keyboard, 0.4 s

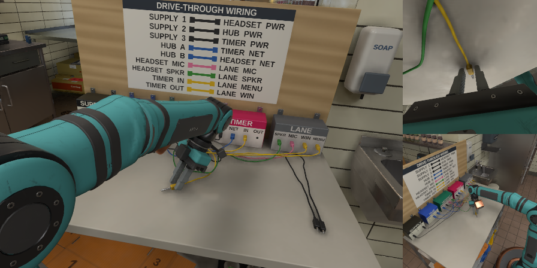R -42 472 600, -43 87 -26, 52 0 -86, 23. Base. Camera 490, 3 46 89, 100 -6 0

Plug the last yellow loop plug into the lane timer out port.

> x23
